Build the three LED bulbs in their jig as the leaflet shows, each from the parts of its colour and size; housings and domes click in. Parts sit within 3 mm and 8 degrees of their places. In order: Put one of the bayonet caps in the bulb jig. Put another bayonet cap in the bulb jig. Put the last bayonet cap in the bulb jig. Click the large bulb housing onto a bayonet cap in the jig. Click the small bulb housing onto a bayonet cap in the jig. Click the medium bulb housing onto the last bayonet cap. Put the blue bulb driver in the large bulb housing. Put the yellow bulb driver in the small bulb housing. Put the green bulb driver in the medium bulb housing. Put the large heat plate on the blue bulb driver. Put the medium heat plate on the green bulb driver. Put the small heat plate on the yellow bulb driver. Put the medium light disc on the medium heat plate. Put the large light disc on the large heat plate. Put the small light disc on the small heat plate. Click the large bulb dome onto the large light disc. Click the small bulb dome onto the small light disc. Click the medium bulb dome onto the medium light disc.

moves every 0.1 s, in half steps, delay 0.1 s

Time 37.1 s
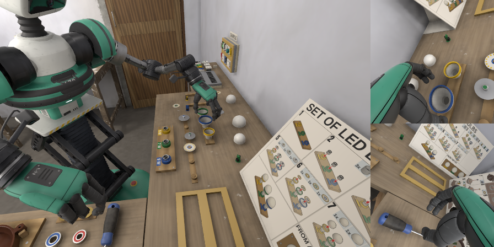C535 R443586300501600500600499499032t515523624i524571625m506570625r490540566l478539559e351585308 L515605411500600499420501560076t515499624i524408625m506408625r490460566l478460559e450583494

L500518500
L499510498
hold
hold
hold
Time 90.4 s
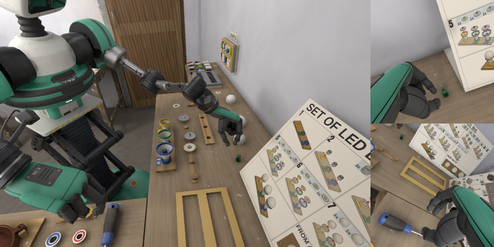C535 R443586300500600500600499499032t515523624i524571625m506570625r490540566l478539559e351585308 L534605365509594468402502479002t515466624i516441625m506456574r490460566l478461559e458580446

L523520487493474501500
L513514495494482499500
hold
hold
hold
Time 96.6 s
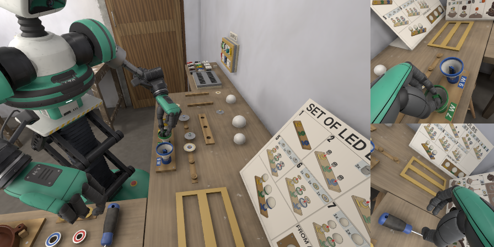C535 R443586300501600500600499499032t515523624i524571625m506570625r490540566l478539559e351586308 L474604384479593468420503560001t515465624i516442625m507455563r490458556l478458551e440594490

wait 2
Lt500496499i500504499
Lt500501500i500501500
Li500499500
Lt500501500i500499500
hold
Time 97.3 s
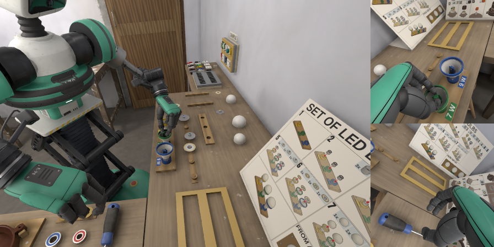C535 R443586300501600500600499499032t515523624i524571625m506570625r490540566l478539559e351586308 L474604384479593468420503560003t515467624i516441625m507455563r490458556l478458551e440594490

hold
L500498500t500502500i499498500
L500496500
Li500498500m500500501
Lt500501500i500498500m500499504r500501502l500501501
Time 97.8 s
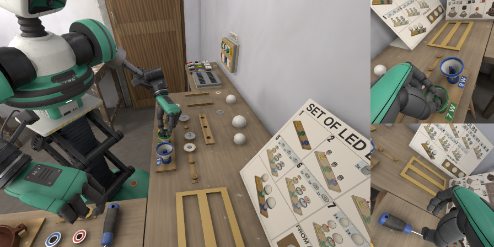C535 R443586300501600500600499499032t515523624i524571625m506570625r490540566l478539559e351586308 L474604384479593468420503560006t515468624i515439625m507455563r490458556l478458551e440594490

Lt500501500m500501506r500501506l501502505
Lm500503506r500501505l500502504
Lm500501506
Lm500500505r500500502l501501503
Li500501500m499499504r500500505l501501505
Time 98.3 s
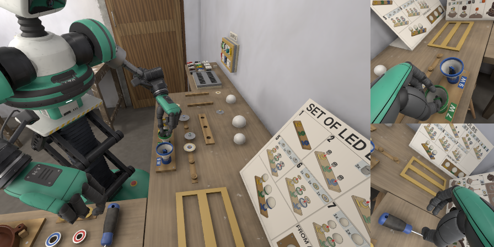C535 R443586300501600500600499499032t515523624i524571625m506570625r490540566l478539559e351586308 L474604384479593468420503560007t515469624i516437625m507457570r490459561l478460555e441594490

L500494500t500499500i500502500l501500504
L498484501t501495499i501506498m500500499r500500501l500499501
L500470500t501492498i501509497m500500497r500500497l501500497
L500460500t500499500i500500501m500500501r500501500l500500501
L500462500t500501501i500499501m500500502r500500501l500500501
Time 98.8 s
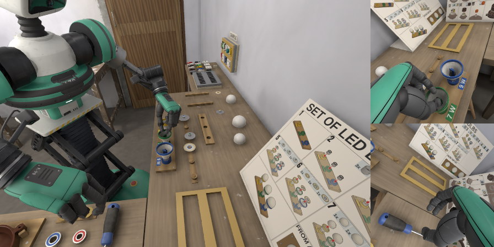C535 R443586300501600500600499499032t515523624i524571625m506570625r490540566l478539559e351586308 L474602384479593468420503560002t515466624i516441624m506456573r490459565l479461559e442593489

L500470500t499505502i499495502r500500502
L500482500t500502501
Li499498500
Lt500499500
hold
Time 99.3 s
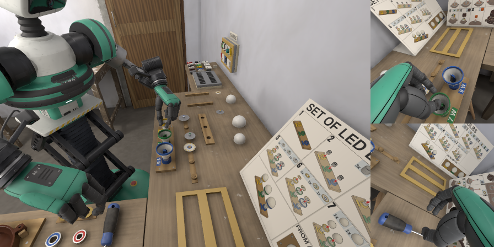C535 R443586300501600500600499499032t515523624i524571625m506570625r490540566l478539559e351586308 L474594384479593468420503560004t515467625i516440625m506456574r490460566l479461559e444592487

hold
Lt500502500i500496501
Lt500514502i499485503
Lt500527502i498468501
Lt501534500i499470500
Lt500532497i500472496
Li501483496
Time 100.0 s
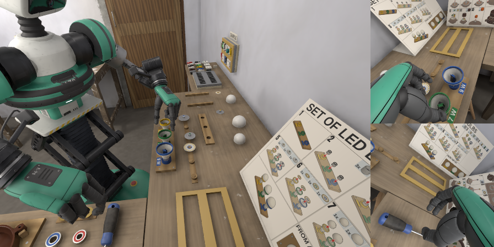C535 R443586300501600500600499499032t515523624i524571625m506570625r490540566l478539559e351586308 L474595384479593468420503560050t515497626i514407627m506456574r490460566l479461559e444592487

Lt500511497
hold
hold
L500500503t500498500i500501500
L505502516502504496500t500489502i500506501
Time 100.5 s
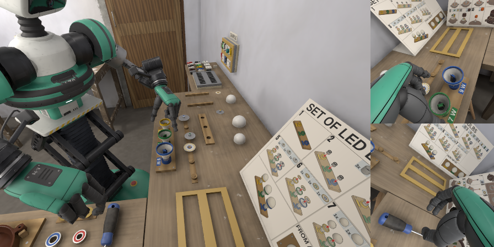C535 R443586300501600500600499499032t515523624i524571625m506570625r490540566l478539559e351586308 L474595384479593468420503560071t515512623i515396624m506456574r490460566l479461559e444592487

L510508533505510493500t500485501i500511501
L518512552510514490500t500485496i500509499
L525516567511516489500t500488491e492464565
L529520579511518489500t500488484i500507491
L529524586511518489500t501490486i501511483
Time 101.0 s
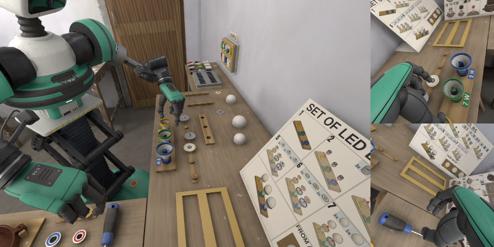C535 R443586300501600500600499499032t515523624i524571625m506570625r490540566l478539559e351586308 L479598397484596477427504568043t516492618i515411625m506456574r490460566l479461559e443587497

L531528588513518487500t501488491i501510484
L529530586513518487500t501489497i501509491
L531534585514518489500t500494499i501510497
L527538580514518489500i501506500
L523540568513518487500i501505500
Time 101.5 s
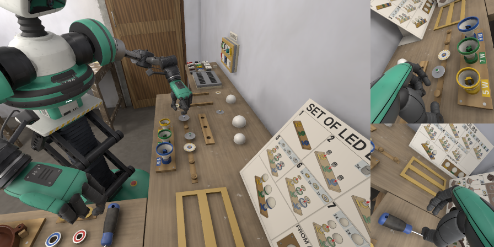C535 R443586300501600500600499499032t515523624i524571625m506570625r490540566l478539559e351585308 L487606420492599490440503580019t517477607i517429608m506456574r490460566l479461559e436574516

L517540550511518489500i500504500
L511534534510514490500t500499500
L506524521508510494500t501497500i500502500
L503512510505506496500t500499500i500502500
L500504503t501497499i501504499m500500498r500500498l500500498
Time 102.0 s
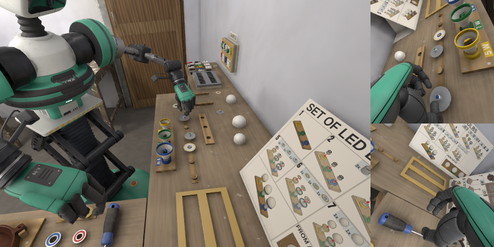C535 R443586300501600500600499499032t515523624i524571625m506570625r490540566l478539559e351585308 L491615430500600499451501587015t517475606i517433608m506456574r490460566l479461559e433567522

Lt500501500i500500499m500501500r500500501l500500501
Lt501498500i500499500m500500501r500500501l500500501
L500500500
L500508500t500499500
L500516500
L499522498
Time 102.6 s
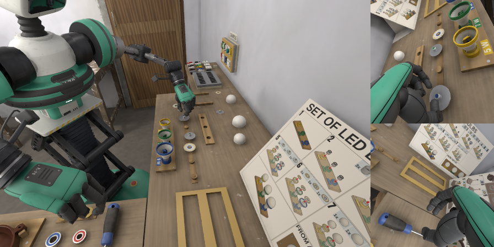C535 R443586300501600500600499499032t515523624i524571625m506570625r490540566l478539559e351585308 L491615430500600499451501587012t518473606i517434608m506456574r490460566l478461560e433567522

L499524498
L500520500
L500512500
L500506500
hold
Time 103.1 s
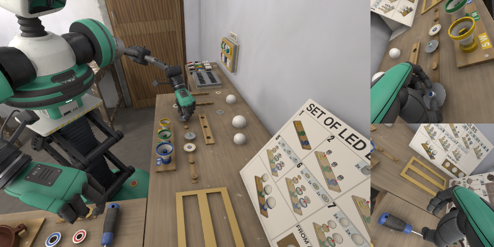C535 R443586300501600500600499499032t515523624i524571625m506570625r490540566l478539559e351585308 L491621430500600499451501587013t517473606i517434608m506456575r490460566l478461560e432570521

hold
hold
Lt500495500i500505500
hold
Li500505500
Lt500498500i501505500
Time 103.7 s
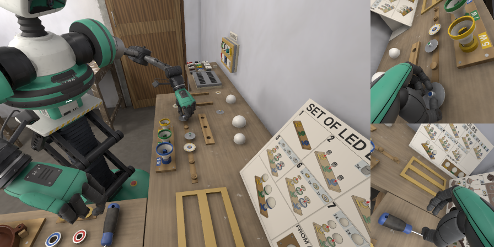C535 R443586300501600500600499499032t515523624i524571625m506570625r490540566l478539559e351585308 L491621430500600499451501587007t517469606i518438608m506456574r490460566l478461560e432570521

Li501505500
Lt500498500i501505500
Lt500497500i500505500
Lt500499500i500501500
Lt500499499i500502498m500500499r500500499l500500499
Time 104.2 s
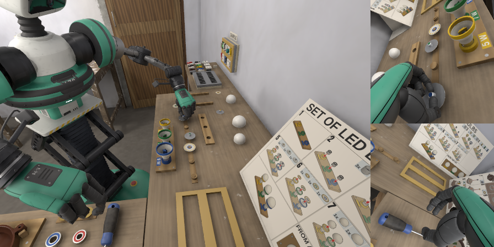C535 R443586300501600500600499499032t515523624i524571625m506570625r490540566l478539559e351585308 L491621430500600499451501587002t517467607i518443609m506456575r490460566l478461560e432570521

Lt501496497i501504496m500500497r500500497l501500497
L500492500i501505497
L500480500t501495498i501506498m500500497r500500497
L499464496t500496499i501505498m500500497r500500497l501500497
L497446487t500498499i501504498m500500497
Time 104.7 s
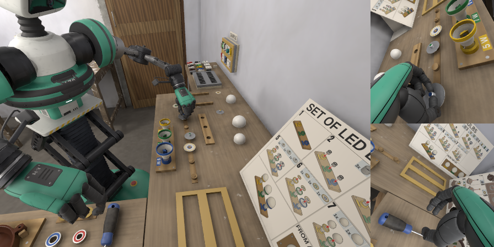C535 R443586300501600500600499499032t515523624i524571625m506570625r490540566l478539559e351585308 L491618430500600499451501587001t518466606i519444608m506456571r490460563l479461557e432569521

L493434465i501503498m500500497r500500497l500500498
L486430440m500500497r500499498l500499499
L480438416498500501500t500499499
L479450402m500500499l500499500
L476462392
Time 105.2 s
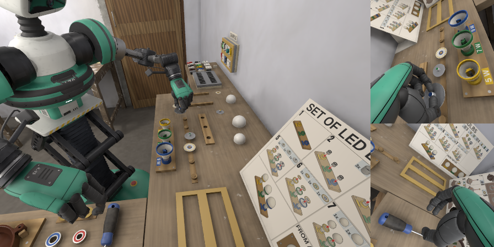C535 R443586300500600500600500499032t515523624i524571625m506570625r490540566l478539559e351585308 L487602416500600499451501587001t518466606i519443608m507456567r490459560l479460554e440572515

L475472390
L475482387
L475490387
L474496388t500498499i500504498m500500501
L475502390m500499500
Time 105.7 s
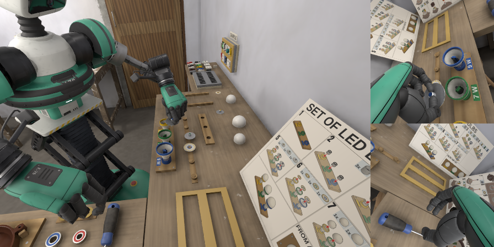C535 R443586300500600499600500499032t515523624i524571625m506570625r490540566l478539559e351585308 L482597390499600499451501587001t518466606i519443608m507456567r490459560l479459554e452583487

L477508399t500497499i501505498m500500499r499499499l500500499
L479512415497500500500i501506497m500499498r499499498l500499498
L485514438t500496498m500500497
L489516460r500499498l500499498
L496512478t500495498m500500498r500499498
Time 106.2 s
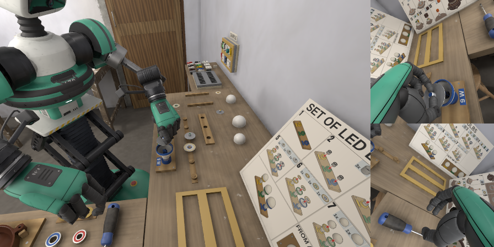C535 R443586300500600500600500499032t515523624i524571625m506570625r490540566l478539559e351585308 L476600365500600499451501587001t518466606i518444608m507455564r490458558l478458553e455587465

Lt500497498i501504497
Lt500499499i501503498m500500501r500500501l501501500
Lm500500503l501501502
Lr500501503
L500500500499500498500m500500503l500501502
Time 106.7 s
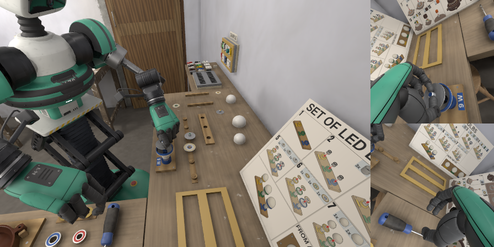C535 R443586300501600500600499499032t515523624i524571625m506570625r490540566l478539559e351585308 L475601363500600498451502587001t518466606i519443608m507456565r490458558l479459553e455587463

L499502498497500492500
L499504498494500489500
L500506500494500489500
L500508500497500492500
L499508498
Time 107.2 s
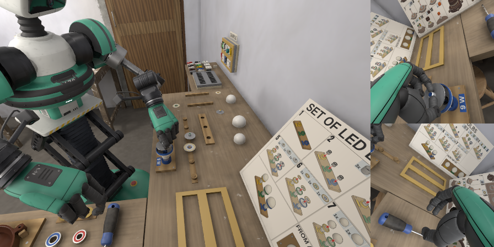C535 R443586300501600500600499499032t515523624i524571625m506570625r490540566l478539559e351585308 L476602363506600494452508587001t518466606i519443608m507456567r490459559l478460554e454588465

L502510499
L500510500
L498510501
L498510501
L500508500
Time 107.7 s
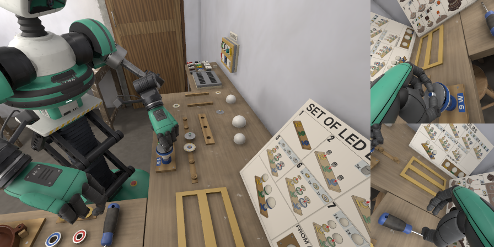C535 R443586300501600500600499499032t515523624i524571625m506570625r490540566l478539559e351585308 L476605362507600494452509587001t518466606i519443608m507456567r490459559l478460554e453589466

L500504500
hold
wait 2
Li500502499
Lt500499500i500501500
Lt500501500i500499500
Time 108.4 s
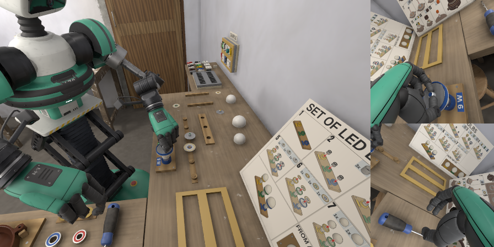C535 R443586300501600500600499499032t515523624i524571625m506570625r490540566l478539559e351585308 L476606362507600494452509587001t518466606i519443608m507456567r490459559l478460554e452590466

Lt500502500i500498500
Lt500503500i500497499
Lt500504501i500497500
Lt500502500i499495500m500500502r500500502l500500502
Li499497500m500501504r500501504l501501503
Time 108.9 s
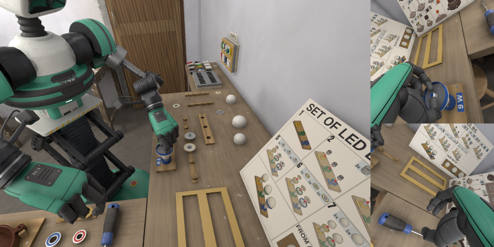C535 R443586300501600500600499499032t515523624i524571625m506570625r490540566l478539559e351585308 L476606362507600494452509587006t518469606i519440608m507456567r490459559l478460554e452589466

Lt500499500m500501505r500501505l501501504
Lt500499500m500501504r500501503
Lr500500502
Lm500500502r500500502l500500501
Ll500500501
L500494500t500503500i500496500
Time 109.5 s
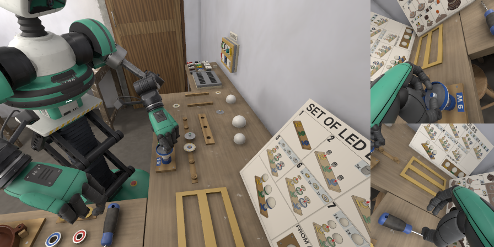C535 R443586300501600500600499499032t515523624i524571625m506570625r490540566l478539559e351585308 L476606362507600494452509587007t518469607i518437608m507457573r490460565l479461559e452589466

L500482500
L506470508
L516466523501500502500
L529472546502500503500
L543486568504500505500
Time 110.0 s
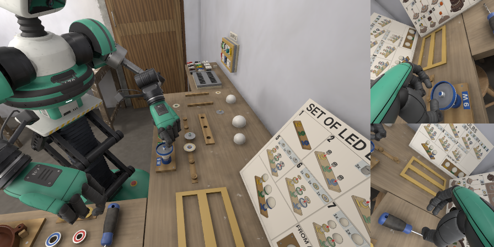C535 R443586300501600500600499499032t515523624i524571625m506570625r490540566l478539559e351585308 L478600365507600495452508587012t518472606i518433608m507457574r490460566l479461559e454588467

L550502580504500505500
L552516583
L552530579502500503500
L549542576504500505500
L542546566
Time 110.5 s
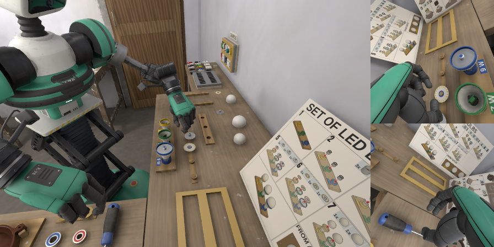C535 R443586300501600500600499499032t515523624i524571625m506570625r490540566l478539559e351585308 L490602384504600497452505587012t518472606i518433608m507457574r490460566l479461559e453585483

L532548551502500503500
L521544534502500503500
L512534519502500503500
L505522509
hold
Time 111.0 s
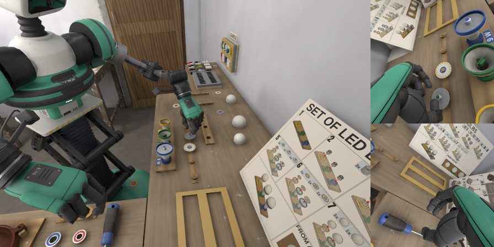C535 R443586300501600500600499499032t515523624i524571625m506570625r490540566l478539559e351585308 L497614396500600499452501588012t518472606i518433608m507457574r490460566l479461559e450584492

hold
hold
L500506500
L500516500500498500500
L498524501
L498524501
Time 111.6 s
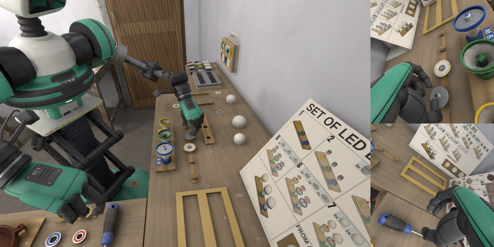C535 R443586300501600500600499499032t515523624i524571625m506570625r490540566l478539559e351585308 L498616396500600499451501587012t518472606i518433608m507457574r490460566l479461559e449584492

L500518500
L500512500
hold
hold
hold
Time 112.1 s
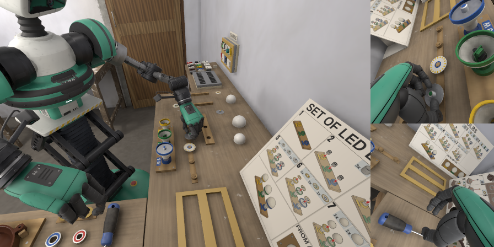C535 R443586300501600500600499499032t515523624i524571625m506570625r490540566l478539559e351585308 L497620396500600499451501587012t518472606i518433608m507457574r490460566l479461559e448586492

Lt500495500i500505500
hold
L500500500498500501500i500505500
Li501506500
hold
Lt500499500i501506500
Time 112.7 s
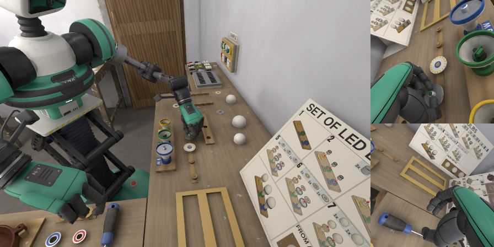C535 R443586300501600500600499499032t515523624i524571625m506570625r490540566l478539559e351585308 L497621396500600499451501587004t518467607i518439608m507457574r490460566l479461559e448586492

Lt500498500i501506500
Lt500501499i500501499
Lt500498498i500502497m500500499r500500499l500500499
Lt501495497i501504496m500500497r500500497l501500497
L500494500
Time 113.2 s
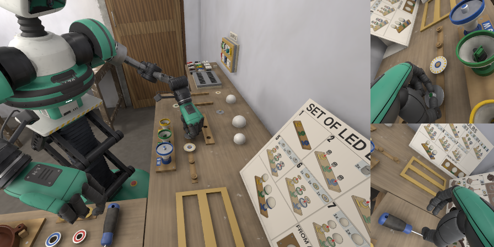C535 R443586300501600500600499499032t515523624i524571625m506570625r490540566l478539559e351585308 L497621396500600499451501587002t517468606i519444608m507457574r490460566l478461559e448586492

L500482500i501506498m500500497r500500497l501499497
L500464500t500497499i500505498m500500497r500500497l501499497
L499448498t500499500i500504499m500500497
L487434493i500503498m500500497r500500497l500499498
L465428481r500499498
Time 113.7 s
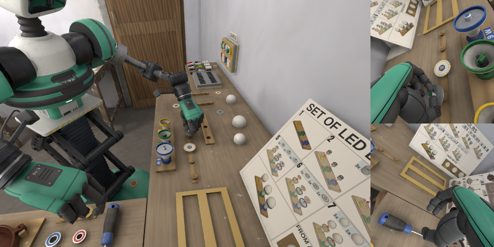C535 R443586300501600500600499499032t515523624i524571625m506570625r490540566l478539559e351585308 L497614396500600498451501587001t518466606i518444608m507457569r490460561l479460554e449584492

L443436469m500499499
L424456461l500500501
L420478459t500498498i501504498m500499499l500500501
L429492464t500497498i501505498m500500498r500499499l500500499
L446500473r500499498
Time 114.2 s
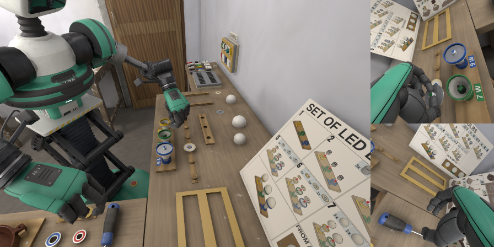C535 R443586300500600500600500499032t515523624i524571625m506570625r490540566l478539559e351585308 L482601388500600499451501587001t518466606i518444608m507456567r490459559l479459554e452584487

L464506483498502501500t500496498i501506497m500500497l500499498
L479506489r499499498
Lt500497498i501505497m500499498l500499499
Lt499499499i500503498m499500500
Lm500500502r500500501l501501501
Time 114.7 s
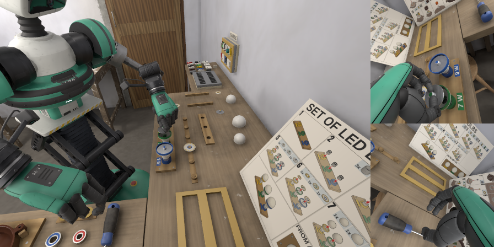C535 R443586300501600500600499499032t515523624i524571625m506570625r490540566l478539559e351585308 L473602384500600498451502587001t518466606i519444608m507456564r490458557l478458552e451587484

Lm500501503r500501502l501501502
L502502499499500496500i501503498m500501503r500501503
L502506499497500490500l500501502
L502508499496500488500
L502510499
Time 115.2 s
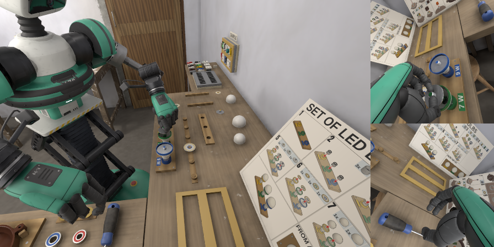C535 R443586300501600500600499499032t515523624i524571625m506570625r490540566l478539559e351585308 L474602384503600497452504587001t518466606i519443608m506456567r490458559l478459554e450587485

L500510500499500496500i500504498
L500512500
L500510500
L500510500
L498510501l501500499
